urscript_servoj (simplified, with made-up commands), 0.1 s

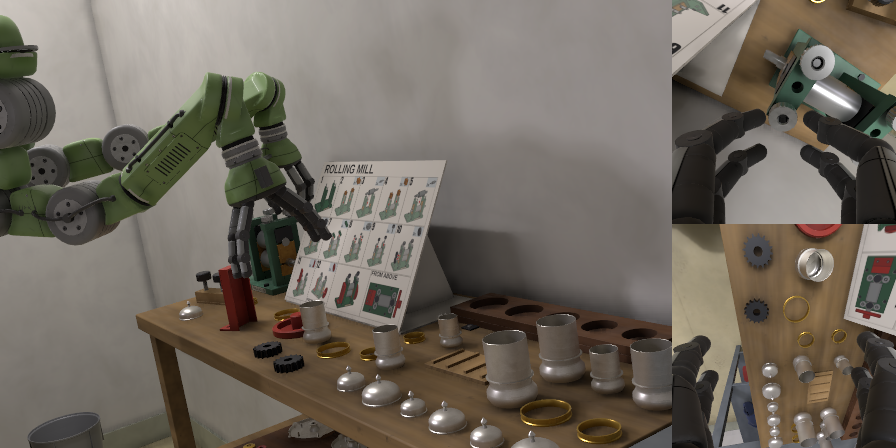R joints 45 -25 93 56 121 146 76, 380 -500 183, 14 -15 -98, 99 1 14, 126, tips 18 -74 147, 18 74 147, -18 74 147, -18 -74 147. L joints -23 46 37 25 43 -131 8, 652 -20 178, 9 5 -99, -47 88 0, 33, tips 18 24 147, 18 -24 146, -18 -24 146, -18 24 146. Torso joints 705. Base. Camera -193 -1706 430, 48 86 -16, 84 -51 -17
right: servoj([0.7901, -0.4422, 1.6313, 0.9741, 2.1177, 2.5497, 1.3264])
right: rq_move(0)
right: set_thumb([0.018, -0.074, 0.147])
right: set_index([0.018, 0.074, 0.147])
right: set_middle([-0.018, 0.074, 0.147])
right: set_ring([-0.018, -0.074, 0.147])
left: servoj([-0.3973, 0.7959, 0.6517, 0.4415, 0.7511, -2.2941, 0.1326])
left: rq_move(189)
left: set_thumb([0.018, 0.024, 0.147])
left: set_index([0.018, -0.024, 0.146])
left: set_middle([-0.018, -0.024, 0.146])
left: set_ring([-0.018, 0.024, 0.146])
set_torso([0.705])
set_base([0.000, 0.000, 0.0000])

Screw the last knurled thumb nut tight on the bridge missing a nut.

left: servoj([-0.4008, 0.8323, 0.7067, 0.2878, 0.7146, -2.2730, 0.6257])
set_base([0.000, 0.000, 0.0004])
